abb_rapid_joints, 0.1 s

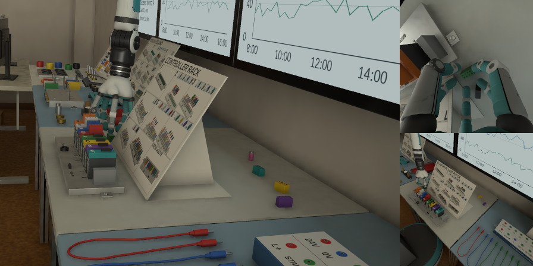R joints -35 80 104 -20 7 49, 333 177 821, -12 -13 -98, 99 10 -14, 46, tips 0 -31 146, 29 -9 147, 18 25 147, -18 25 147, -29 -9 147. Torso joints 983. Base. Camera 124 -1185 1160, 32 92 -24, 95 -31 9
MoveAbsJ [-34.6,79.7,104.0,-20.3,6.8,48.8], vmax, fine, tool0;
g_MoveTo 45.6;
Set_thumb [0.0,-30.7,146.4];
Set_index [28.9,-9.2,146.6];
Set_middle [18.2,25.1,146.6];
Set_ring [-18.0,24.7,147.0];
Set_little [-28.9,-9.1,146.7];
Set_torso [983.3];
Set_base [0.0,0.0,0.0];

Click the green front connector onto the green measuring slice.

MoveAbsJ [-34.6,82.0,101.8,-23.5,6.4,52.0], vmax, fine, tool0;
g_MoveTo 45.4;
Set_thumb [0.0,-30.8,146.4];
Set_index [29.0,-9.2,146.5];
Set_middle [17.8,24.8,146.5];
Set_ring [-17.9,24.5,146.9];
Set_little [-28.2,-9.1,146.7];
